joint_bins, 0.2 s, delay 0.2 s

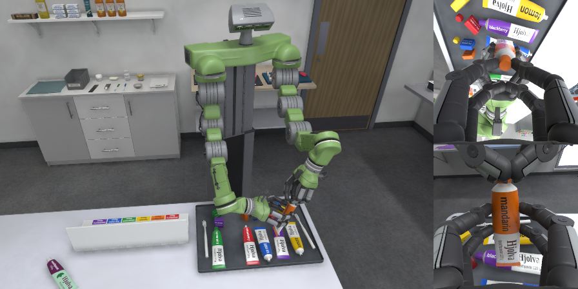R joints 18 1 62 32 108 -116 45, 599 -117 152, 24 90 -35, 96 -27 -4, 31, tips 18 -23 146, 18 23 146, -18 27 146, -18 -25 146. L joints -22 57 7 57 93 -158 -86, 607 -107 220, -10 -35 -93, 99 -15 -5, 12, tips 19 12 146, 18 -15 146, -18 -5 142, -18 5 143. Torso joints 776. Base. Camera 1247 -691 1005, -77 34 -55, 41 91 -1

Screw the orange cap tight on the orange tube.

128 128 128 128 128 128 128 32 128 128 128 128 128 128 128 128 128 128 128 128 128 113 155 116 132 122 61 0 128 128 128 128 128 128 128 128 128 128 128 128 128 128 128 128
